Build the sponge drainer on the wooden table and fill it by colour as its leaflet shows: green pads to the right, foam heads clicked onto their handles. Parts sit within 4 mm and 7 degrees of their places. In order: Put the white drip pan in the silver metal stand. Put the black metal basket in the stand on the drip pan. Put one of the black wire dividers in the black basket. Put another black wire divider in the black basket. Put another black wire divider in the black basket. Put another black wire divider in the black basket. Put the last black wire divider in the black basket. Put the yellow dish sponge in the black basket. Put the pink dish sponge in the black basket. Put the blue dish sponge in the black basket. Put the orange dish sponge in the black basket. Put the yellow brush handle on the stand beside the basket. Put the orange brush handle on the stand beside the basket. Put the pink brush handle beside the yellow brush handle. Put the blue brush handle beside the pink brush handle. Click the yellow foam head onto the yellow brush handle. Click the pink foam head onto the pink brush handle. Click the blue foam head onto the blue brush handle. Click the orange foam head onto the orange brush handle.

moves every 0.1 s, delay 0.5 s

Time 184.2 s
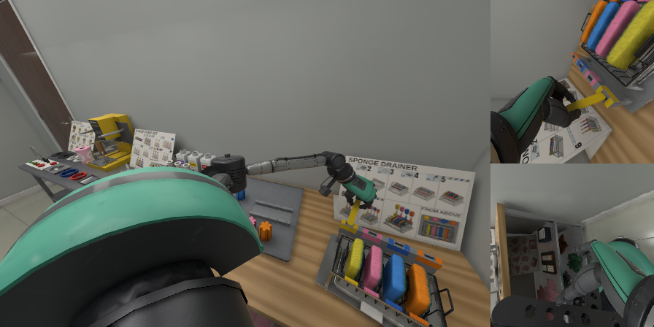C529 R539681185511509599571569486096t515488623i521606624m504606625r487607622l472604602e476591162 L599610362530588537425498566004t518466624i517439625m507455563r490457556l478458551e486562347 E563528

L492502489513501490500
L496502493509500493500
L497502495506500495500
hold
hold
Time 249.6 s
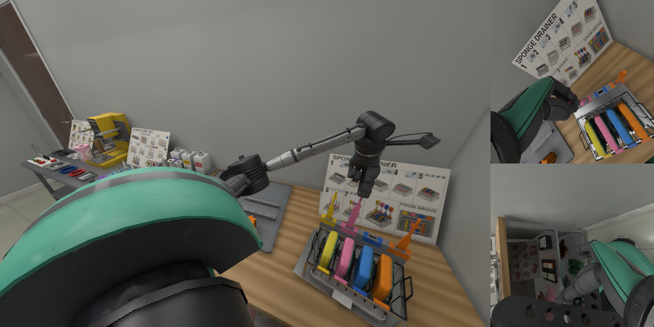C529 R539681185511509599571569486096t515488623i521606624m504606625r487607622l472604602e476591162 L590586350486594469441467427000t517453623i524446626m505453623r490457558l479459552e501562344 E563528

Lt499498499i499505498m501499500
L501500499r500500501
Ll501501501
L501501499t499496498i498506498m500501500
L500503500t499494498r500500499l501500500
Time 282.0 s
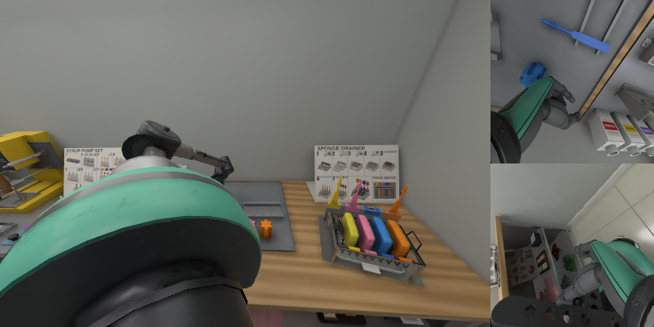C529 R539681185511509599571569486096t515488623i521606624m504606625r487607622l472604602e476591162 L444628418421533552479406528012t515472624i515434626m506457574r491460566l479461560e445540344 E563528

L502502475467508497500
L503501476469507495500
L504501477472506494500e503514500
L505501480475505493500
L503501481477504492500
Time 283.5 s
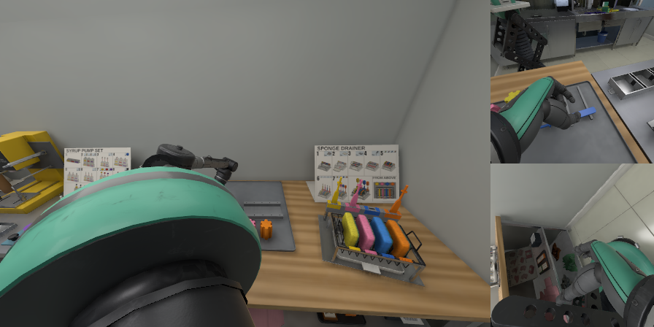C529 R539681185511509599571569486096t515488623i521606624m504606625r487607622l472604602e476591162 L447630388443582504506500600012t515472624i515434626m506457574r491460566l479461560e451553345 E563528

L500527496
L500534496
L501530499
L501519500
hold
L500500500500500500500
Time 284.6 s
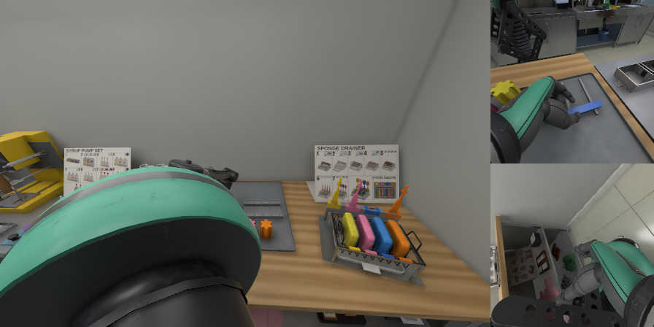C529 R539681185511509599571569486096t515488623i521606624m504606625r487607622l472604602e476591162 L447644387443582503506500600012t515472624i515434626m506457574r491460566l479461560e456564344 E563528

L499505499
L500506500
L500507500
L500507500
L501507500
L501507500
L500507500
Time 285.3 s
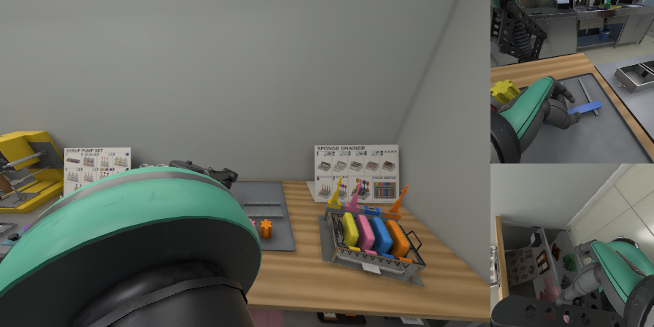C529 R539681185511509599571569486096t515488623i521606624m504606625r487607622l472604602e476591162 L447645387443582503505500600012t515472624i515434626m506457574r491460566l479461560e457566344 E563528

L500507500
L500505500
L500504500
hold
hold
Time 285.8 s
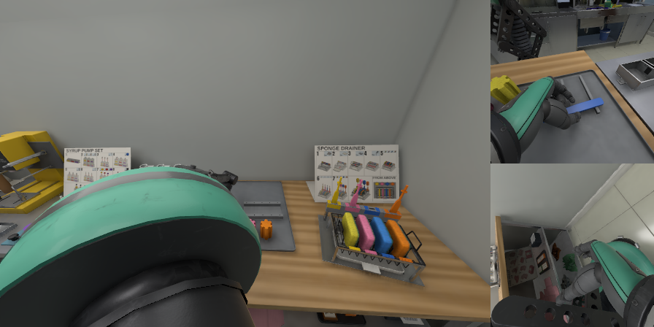C529 R539681185511509599571569486096t515488623i521606624m504606625r487607622l472604602e476591162 L447649387443582503505500600012t515472624i515434626m506457574r491460566l479461560e459569343 E563528

L500500500
hold
hold
Lt500494500i500506500
hold
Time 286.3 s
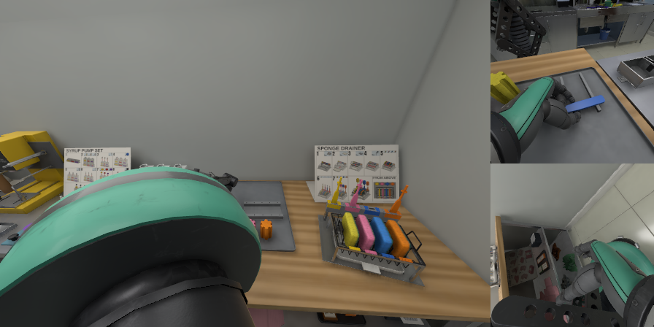C529 R539681185511509599571569486096t515488623i521606624m504606625r487607622l472604602e476591162 L447651387443582503505500600012t515472624i515434626m506457574r491460566l479461560e461570343 E563528

Lt500494500i501506500
Lt501490497i502510496m500500499r499500499l500500499
Lt502479492i504521491m500500497r499500497l500500497
Lt503475490i504524489
L500497500t503473489i504526489m500500497r500500497l501500497
L500491500t504468485i505531485m500500497r500500497
L500484500t504467484i505532484m500500497l501499498
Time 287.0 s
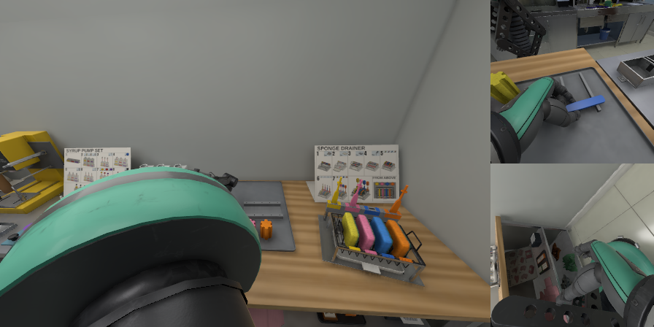C529 R539681185511509599571569486096t515488623i521606624m504606625r487607622l472604602e476591162 L447651387443582503505500600006t515468625i516438626m506457574r490460566l479461559e461570343 E563528

L500478500t505468485m500500497r500500497l500500498
L500477500t505470486i505531484m500500497l500500498
L500480500t505471487i504530486m500500497r500499497l500500498
L500487500t505473488i504528487m500500497l500499498
L500493500t504474489i504527488m500500497r500499498
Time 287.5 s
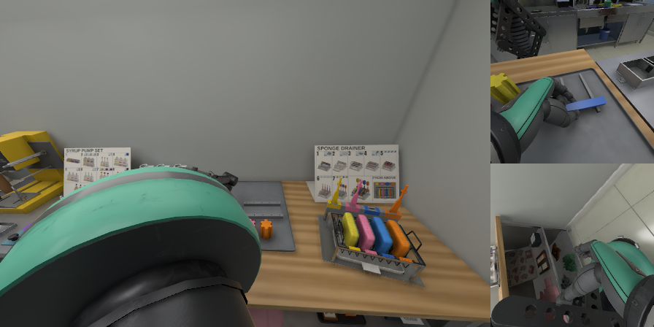C529 R539681185511509599571569486096t515488623i521606624m504606625r487607622l472604602e476591162 L447648387443582503505500600003t514466624i517439625m506456569r490460561l479460555e458568344 E563528

Lt504475490i504526489r500499498l500499499
Lt504476490i503525489m500499498l500499499
Lt504476491i503525490r500499499
Lt504477491i505524490r500499499
B505497506
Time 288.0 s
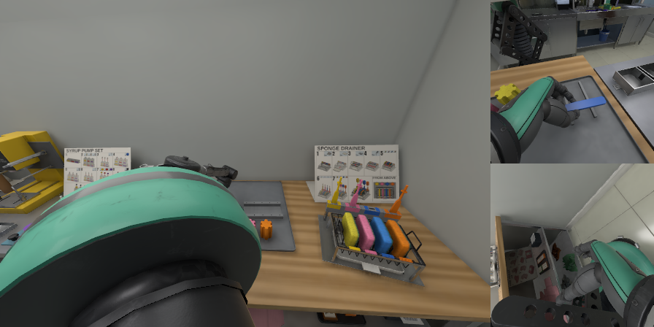C529 R539681185511509599571569486096t515488623i521606624m504606625r487607622l472604602e476591162 L447640387443582503505500600004t515466624i517439625m506456565r490459558l478459552e454561345 E563528

Lt503478492i504523491 B514492517
B525485530
B534480540
B542476549
B547474555
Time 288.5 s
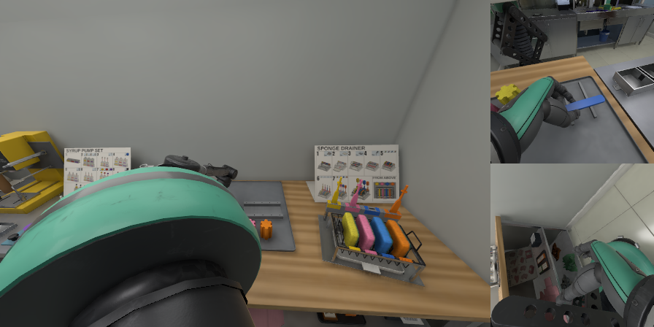C529 R539681185511509599571569486096t515488623i521606624m504606625r487607622l472604602e476591162 L447640387444582503505500600004t516467624i515439625m506455563r490458556l478458551e454561344 E563528

B550473559
B549473559
B547475556
Lt501477491 B541477549
B534481540
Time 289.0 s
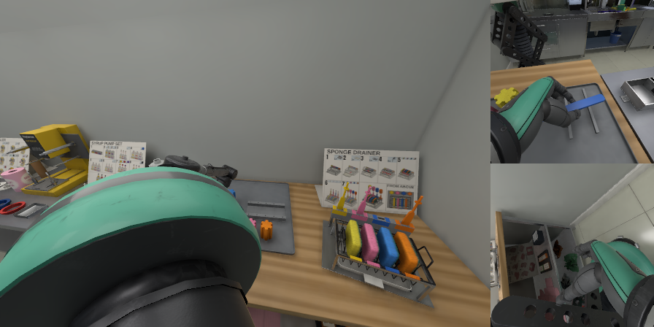C529 R539681185511509599571569486096t515488623i521606624m504606625r487607622l472604602e476591163 L447640387443582503505500600005t517467624i515439625m506455563r490458556l478458551e454561345 E563528

B524485529
Li505524490 B514492517
hold
hold
hold
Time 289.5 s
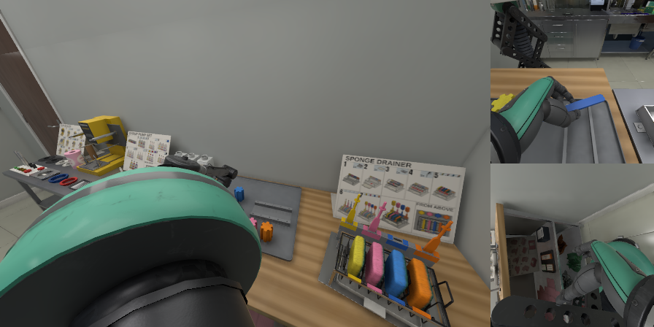C529 R539681185511509599571569486096t515488623i521606624m504606625r487607622l472604602e474591162 L446639387443582503505500600005t516467624i515439625m506455563r490458556l478458551e452561345 E563528

hold
hold
hold
hold
hold
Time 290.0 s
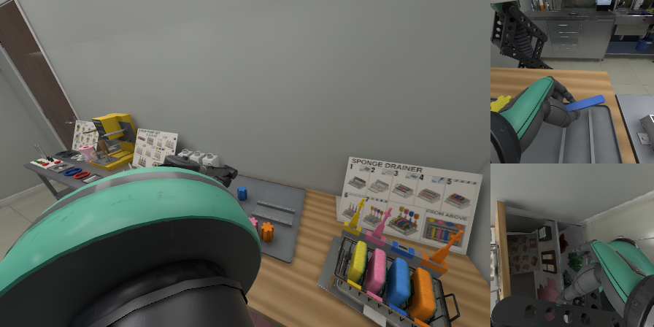C529 R540681185511509599571569486096t515488623i521606624m504606625r487607622l472604602e476591162 L447640387443582503505500600005t516467624i515439625m506455563r490458556l478458551e454561344 E563528

L501488500500499499500
L505474499
L516461496501497497500
L530458492502495494500
L544463488503493492500
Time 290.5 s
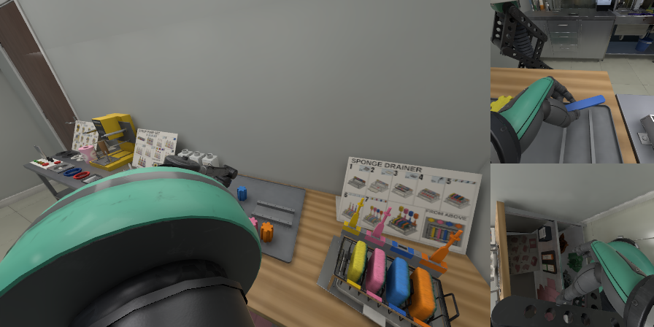C529 R539681185511509599571569486096t515488623i521606624m504606625r487607622l472604602e476591162 L447640387443582503505500600005t516467624i516439625m506455563r490458556l478458551e454561344 E563528

L555472485503492491500
L561478483503491490500
L563480483504491490500
L563481483504491490500
L563481483504491490500
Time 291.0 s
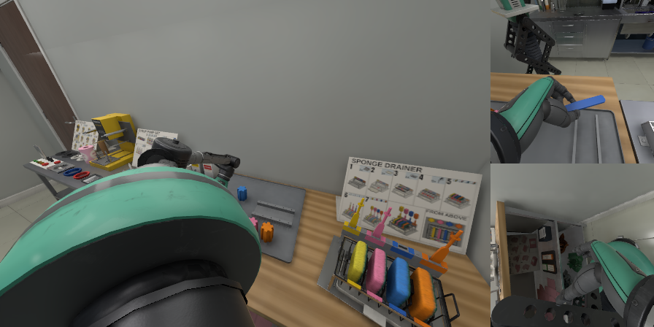C529 R539681185511509599571569486096t515488623i521606624m504606625r487607622l472604602e476591163 L458623384449586502499497600005t515467624i516439625m506455563r490458556l478458551e449545346 E563528

L562481483503491490500
L562481483503491490500
L562482483504491490500
L563481483504492490500
L563481482504492490500
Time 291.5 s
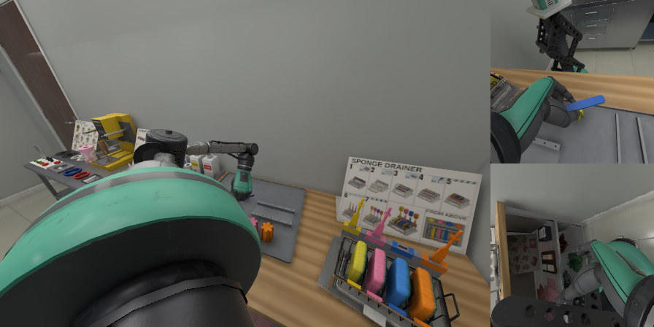C529 R539681185511509599571569486096t515488623i521606624m504606625r487607622l472604602e476591162 L489613376463593502484492598005t515467624i516439625m506455563r490458556l478458551e450544346 E563528

L562481482504492490500
L562481483504491490500
L562481483504491490500
L562482483504491490500e532513501
L562482482504492490500
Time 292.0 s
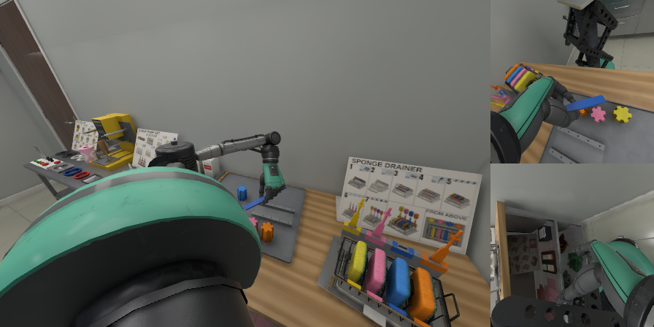C529 R539681185511509599571569486096t515488623i521606624m504606625r487607622l472604602e476591162 L521604367478598504469489594005t515467624i516439625m506455563r490458556l478458551e457554347 E563528

L561481482505492490500
L561482482505492490500
L561482483504491490500
L562482483504492490500
L562482483505492490500
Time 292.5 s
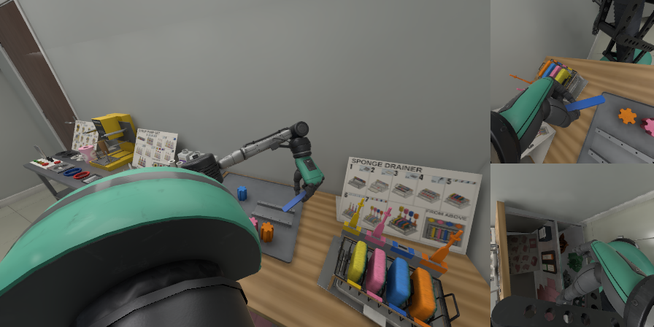C529 R539681185511509599571569486096t515488623i521606624m504606625r487607622l472604602e476591162 L552594359493599509453489588005t515467624i516439625m506455563r490458556l478458551e473562348 E563528

L562482482505492490500
L562482482504491490500
L562483482504491489500
L562488482505491489500
L561497482506492489500
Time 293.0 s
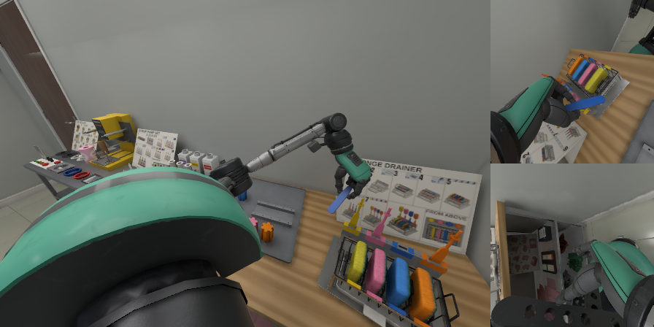C529 R539681185511509599571569486096t515488623i521606624m504606625r487607622l472604602e476591162 L583585350507598516440491580005t515467624i516439625m506455563r490458556l478458551e493565345 E563528

L553517484506492491500
L542539487505492492500
L525553493504494494500
L510556497504496495500
L501547500e489519499
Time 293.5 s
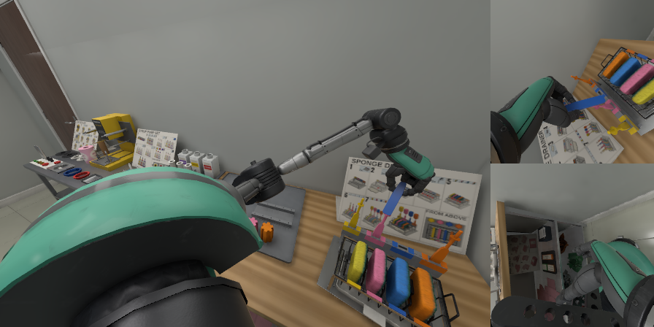C529 R539681185511509599571569486096t515488623i521606624m504606625r487607622l472604602e476591162 L615578341520595525428497569005t515467624i516439625m506455563r490458556l478458551e514563337 E563528

L499535501502499498500
L499517501
L500507500
hold
hold
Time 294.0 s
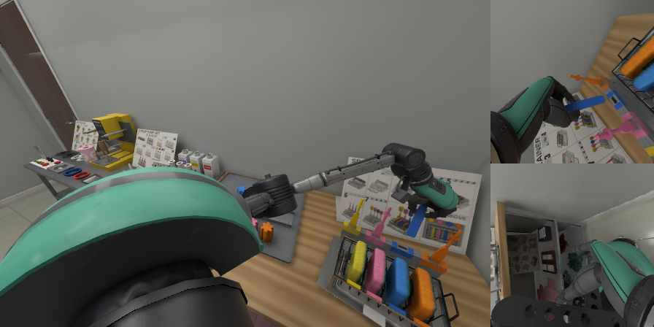C529 R539681185511509599571569486096t515488623i521606624m504606625r487607622l472604602e476591162 L627600337526591533422499562005t515467624i516439625m506455563r490458556l478458551e516572332 E563528

hold
L500506500498501498500
L500511500497502495500
L500512501498502496500
L500509501499501498500
L502506502
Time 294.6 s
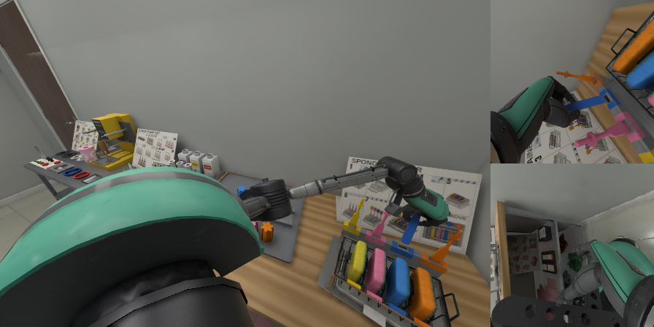C529 R539681185511509599571569486096t515488623i521606624m504606625r487607622l472604602e476591162 L627604338526590534422500562005t515467624i516439625m506455563r490458556l478458551e514573332 E563528

L503505503
L503502503501500499500
L501501501503500498500
L498500499505500496500
L496499497507500495500
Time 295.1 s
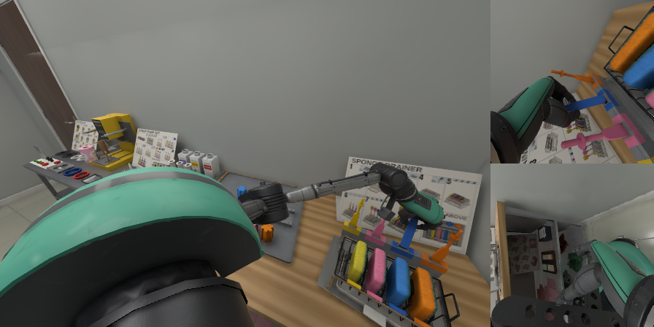C529 R539681185511509599571569486096t515488623i521606624m504606625r487607622l472604602e476591162 L627609338531590530423505564005t515467624i516439625m506455563r490458556l478458551e513576331 E563528

L495498494509500493500
L494498492511500492500
L492499489515500489500
L490500487517500487500
L490502487516500488500
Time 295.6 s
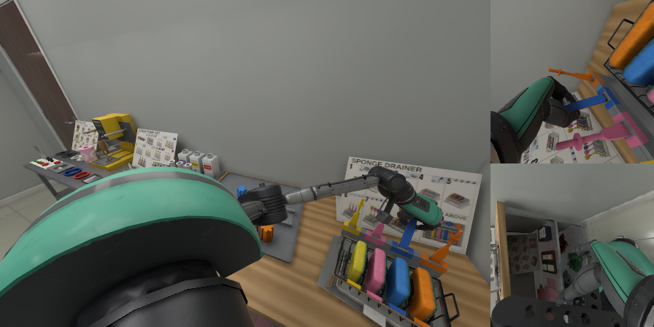C529 R539681185511509599571569486096t515488623i521606624m504606625r487607622l472604602e476591162 L627609339536586536423505564005t515467624i516439625m506455563r490458556l478458551e510577332 E563528

L493502490512500490500
L496502493509500493500
L497502496506500495500
L498502498
L499500499501500499500
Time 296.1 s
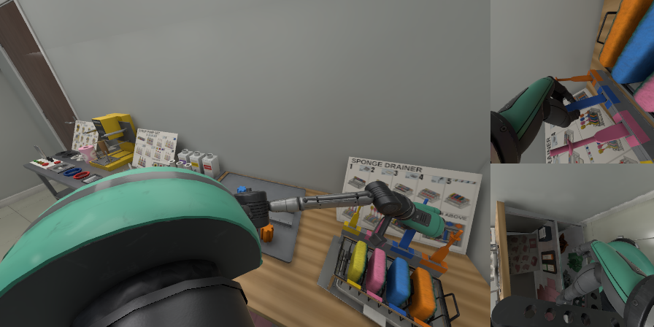C529 R539681185511509599571569486096t515488623i521606624m504606625r487607622l472604602e476591162 L624608334550567555424504565005t515467624i516439625m506455563r490458556l478458551e499584333 E563528

hold
L500500500
hold
L499501499501500500500
L497503496
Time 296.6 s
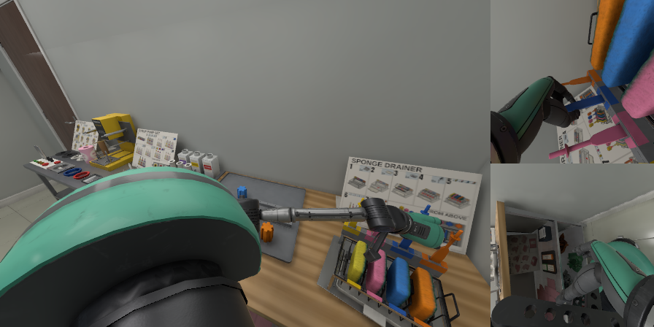C529 R539681185511509599571569486096t515488623i521606624m504606625r487607622l472604602e476591162 L622609332555558561424504565005t515467624i516439625m506455563r490458556l478458551e496587332 E563528

L497509495
L498516497498500501500
L499520500497500502500
L500521501497500503500
L500515500
hold
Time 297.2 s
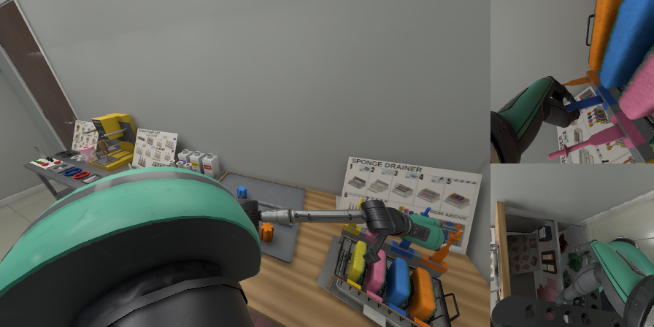C529 R539681185511509599571569486096t515488623i521606624m504606625r487607622l472604602e476591162 L622610331555557561424503565005t515467624i516439625m506455563r490458556l478458551e495588331 E563528

hold
L500500500
hold
Lt503482494i503519493
Lt501494498i501507498
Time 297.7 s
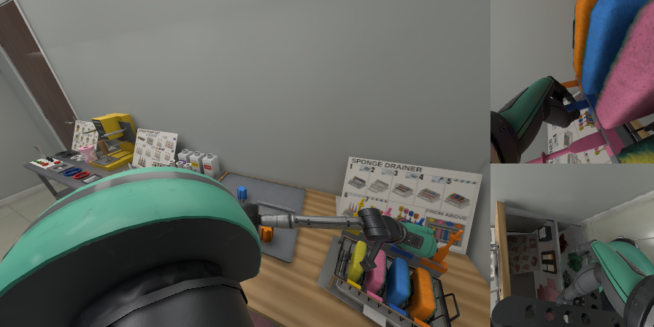C529 R539681185511509599571569486096t515488623i521606624m504606625r487607622l472604602e476591162 L621618331553561559424503565005t515467624i516439625m506455563r490458556l478458551e495589330 E563528

Lt500501500i500499500
Lt500501500i500499500
Lt500501500i500498500
L500500500t500502500i500498500
Lt500503500i500497500
hold
L499499499i500499500m500501505r500500503l500501501
L495494494m500502507r500501504l501502505
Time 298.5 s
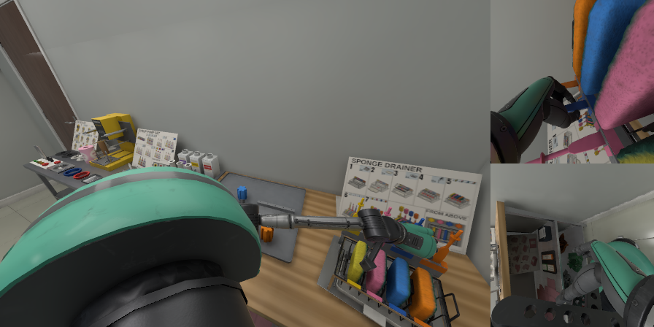C529 R539681185511509599571569486096t515488623i521606624m504606625r487607622l472604602e476591162 L622619331553561559424503565009t515469624i515436626m506455563r490458556l478458551e495589330 E563528

L490488489m500501504r500502507l500501504
L487484486m500500506r500500504l500501503
L487485485r500500504l500500502
L490488488m500499505r500500502
L493491492m500500502r500500502l501500502
L496495496m500500501r500500502
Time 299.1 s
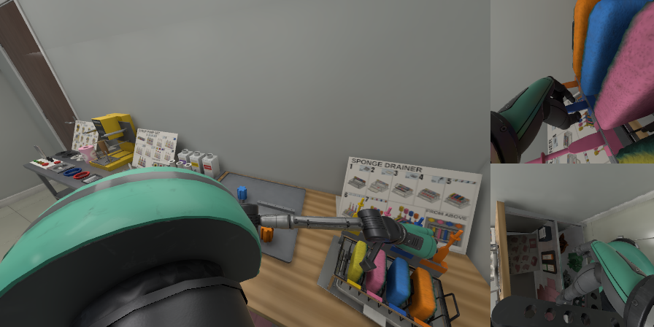C529 R539681185511509599571569486096t515488623i521606624m504606625r487607622l472604602e476591162 L620617329553561559424503565011t515472624i515433626m506457568r490458559l478460554e493590330 E563528

L499498498m500500501l500500502
Lr500501501
Ll500500501
hold
Lt500501500i500499500
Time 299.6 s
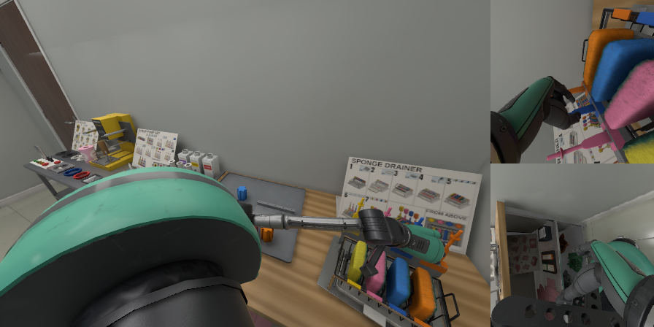C529 R539681185511509599571569486096t515488623i521606624m504606625r487607622l472604602e476591162 L615611324553561559424503565012t515472624i516433626m506457574r490459564l479460557e490590331 E563528

Lt500510502i500489502m499499512
Lt500524502i503476502m498487534
Lt500533500i506468499m499457547
Lt501530497i505474497m500446537
Li505485496m502452515
Lt500508498i503494498m502474501
Lm501489499
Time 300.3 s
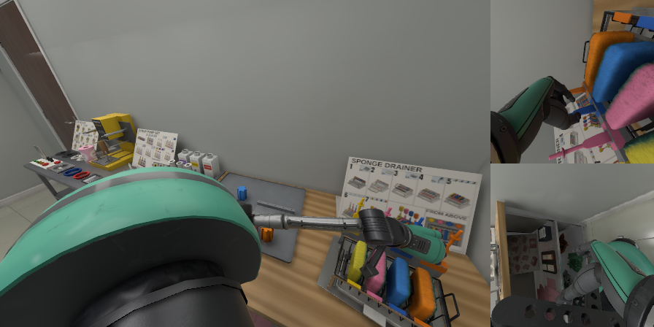C529 R539681185511509599571569486096t515488623i521606624m504606625r487607622l472604602e476591162 L615611323553561559424503565021t515478625i516426627m506457582r490460566l478460559e491590331 E563528

hold
L497494501499499500500t500495501i501503500m500507500
L493484502498496501500t500489501i501509500m500512500
L480483507495490502500t500488501i500509500m500511500
L463491514492483502500t500487500m500512500
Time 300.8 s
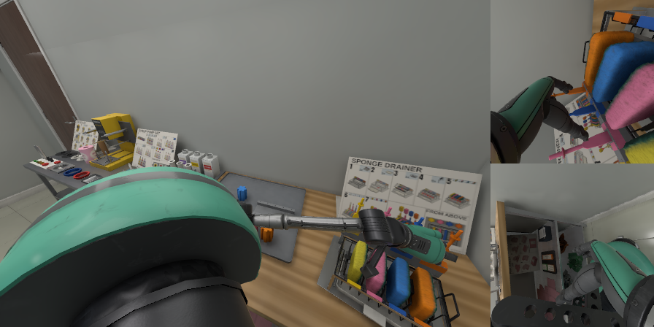C529 R539681185511509599571569486096t515488623i521606624m504606625r487607622l472604602e476591162 L615611323553561559424503565096t515512623i523398625m506396625r490460566l478460559e491590331 E563528

L448501521489478502500t500495500i500506499m500505500
L441505524488475502500t500495500i500502499m500505500
L439507525488474503500i500503500
L438508524488473503500t500495500i500499500
L438508525487473502500t500488500i500504500m500505499r500500498l501500499
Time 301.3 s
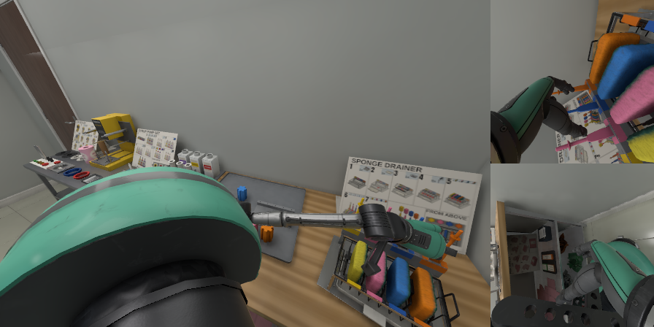C529 R539681185511509599571569486096t515488623i521606624m504606625r487607622l472604602e475591162 L609606325546565561418505558078t515500624i524408626m506406625r490460566l478460559e486590332 E563528

L438508525487474501500t500501500i500501500m500501500r499500500l500500501
L438508526488474500500t500504500r500500501e452483496
L437508525488474500500t500506500r500500501e451484490
L437508525488474499500m500499500e450489481
L437508525488474497500e451497468
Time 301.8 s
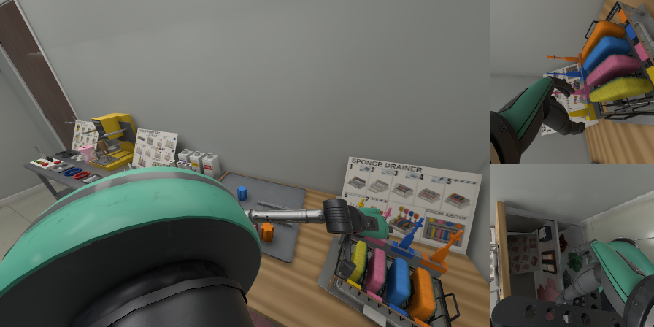C529 R539681185511509599571569486096t515488623i521606624m504606625r487607622l472604602e476591162 L579610337518579559402510517065t515492624i523412626m506412625r490460566l478460559e463588333 E563528

L436509525489474496500
L434509526489474495500
L434509526490474494500
L434509526490473493500
L434510526490473493500
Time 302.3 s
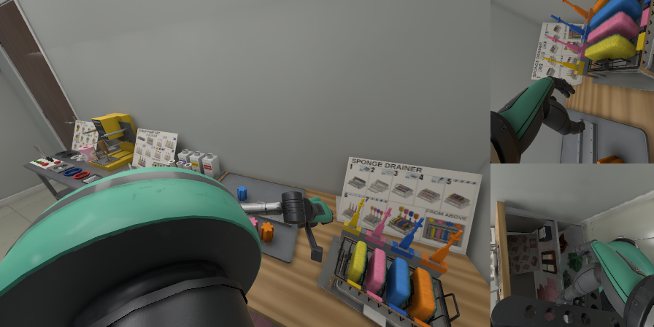C529 R539681185511509599571569486096t515488623i521606624m504606625r487607622l472604602e476591162 L546614349497590543405511471065t515494625i523413626m506413625r490460566l478461560e438581325 E563528

L433510526490474493500
L435511525491475492500e489499460
L440513523492476492500e493499468
L453516517494480494500
L472521510496487497500
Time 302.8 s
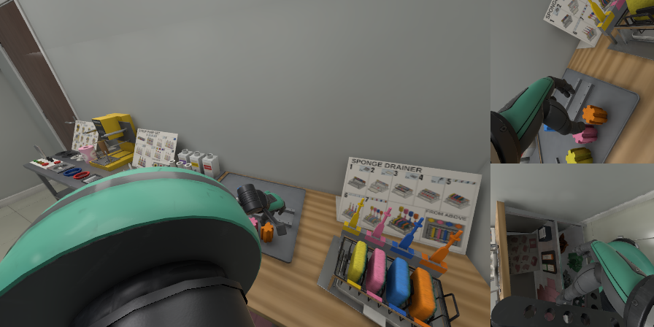C529 R539681185511509599571569486096t515488623i521606624m504606625r487607622l472604602e476591162 L514619361494597522429511431066t515494625i523413626m506413625r490460566l478461560e421585298 E563528

L489519504498494499500
hold
L500502500
hold
L500500500
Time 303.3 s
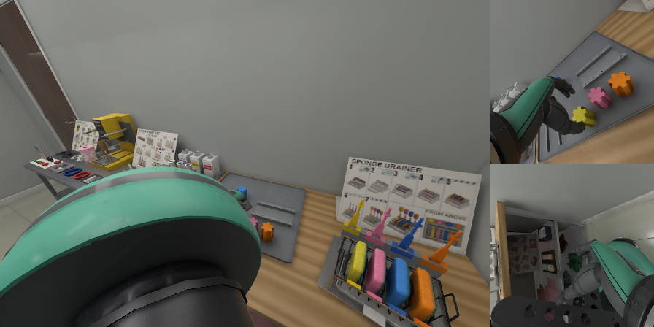C529 R539681185511509599571569486096t515488623i521606624m504606625r487607622l472604602e476591162 L486626371501600506462506408066t515494625i523413626m506413625r490460566l478461560e419586283 E563528

L500501500
L500507502500500499500
L500515503
L500521502
L500522500
L500519500
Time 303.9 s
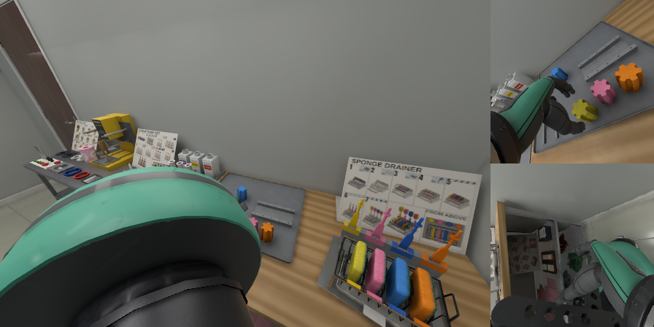C529 R539681185511509599571569486096t515488623i521606624m504606625r487607622l472604602e476591162 L484630371502600505465505407066t515494625i523413626m506413625r490460566l478461560e419587282 E563528

L501514500
L501507500
L500503500
hold
hold
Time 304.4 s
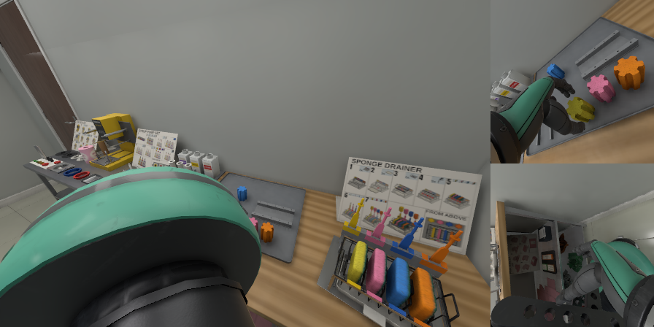C529 R539681185511509599571569486096t515488623i521606624m504606625r487607622l472604602e476591162 L484639372502600505465505407066t515494625i523413626m506413625r490460566l478461560e421589281 E563528

hold
Lt500495500i500505500m500506500
Lt500489500i500510500m500511500
Lt500489500i500511500m500512500
Lt500489500i500512500m500512500
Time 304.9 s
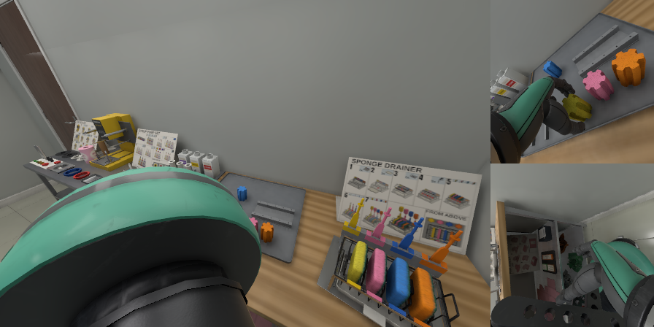C529 R539681185511509599571569486096t515488623i521606624m504606625r487607622l472604602e476591162 L484642372503600505465506407066t515494625i523413626m506413625r490460566l478461560e421590281 E563528

Lt500490500i500512500m500512500
Lt500501500i500507500m500501500
Lt501489498i499504499m500504498r500500499l501500499
Lt502476494i499507497m499508496r500500497l501500497
Lt503467490i499512496m499513495
Lt502470491i499513496r500500497l501500497
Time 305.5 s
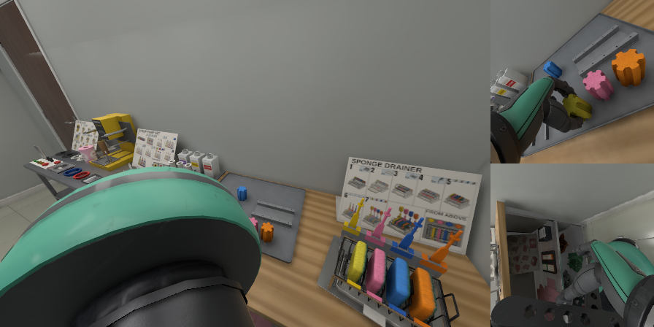C529 R539681185511509599571569486096t515488623i521606624m504606625r487607622l472604602e476591162 L484641372503600505465506407042t515484625i524427626m506427626r490460566l478461560e421590281 E563528

L500496500t502470491i498517496m500516495r500500497l501500498
L500491500t502473492i498517496m500517495r500500497l500500498
L500480500r500500497l500500498
L500468500t502474492m499513496r500500497l500500498
L503454500
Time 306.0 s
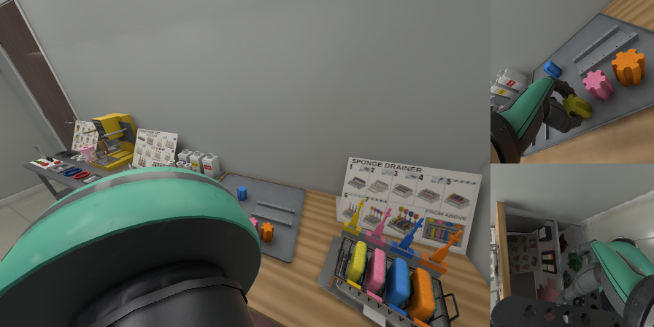C529 R539681185511509599571569486096t515488623i521606624m504606625r487607622l472604602e476591162 L484642372503600505465506407034t516477623i524428625m506429625r490460563l479460557e421590281 E563528

L506443499500499500500t502474492i499511497m499510496r500499498l500499498e492488516
L517440497t502472490i499514496m500514495l500499498
L533445494499498500500
L549454492499497500500i499515496r499499499l500499499
L558463490500496501500
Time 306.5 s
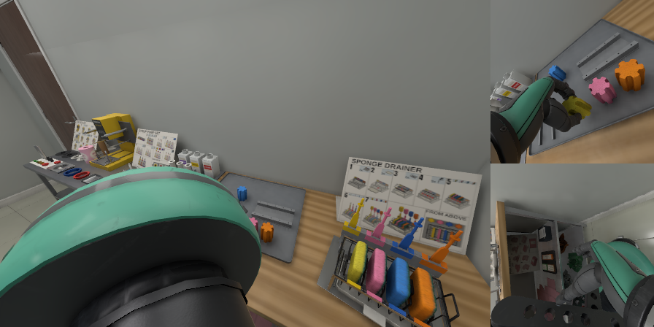C529 R539681185511509599571569486096t515488623i521606624m504606625r487607622l472604602e476591162 L485629372503600505465506407026t516475623i523434624m506434624r490460559l479460554e419587283 E563528

L562469490500497501500
L563471489500497500500t502473491r500499499e534481571
L562472489500497500500
L562472488500497500500
L552476491500497500500
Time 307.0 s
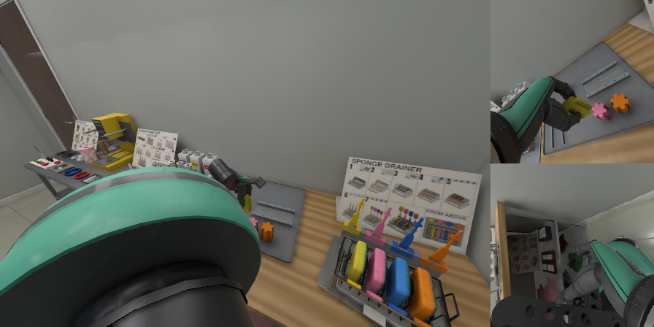C529 R539681185511509599571569486096t515488623i521606624m504606625r487607622l472604602e476591162 L502604369502600505469506405023t516473623i523435625m507435624r490459557l478459551e424585303 E563528

L535483495
L522490496499499499500
L517493495
L515493497500499499500
L514493499500498499500e514486509
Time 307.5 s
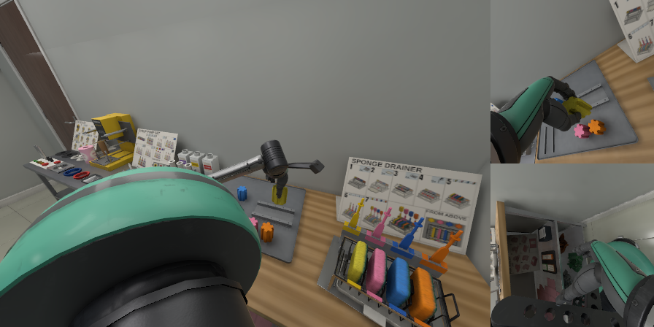C529 R539681185511509599571569486096t515488623i521606624m504606625r487607622l472604602e476591162 L532590364501600506474506404023t516473624i523435625m507435624r490458556l478458551e443568337 E563528

L516492499e522515504
L520493496e529531502
L528488495500499500500
L537485494500498500500
L545480492500498499500
